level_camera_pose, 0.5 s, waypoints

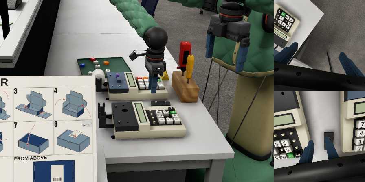R 94 615 1331, 0 100 -1, -22 1 98, 30. L 268 357 986, 0 100 0, 55 0 -84, 110. Base. Camera 711, 2 43 90, 100 -5 0
R523654583500600499478501598030 L567589497500600500555500416110 B500500500

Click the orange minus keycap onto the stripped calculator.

R502654629500600500468500595030 L567589496
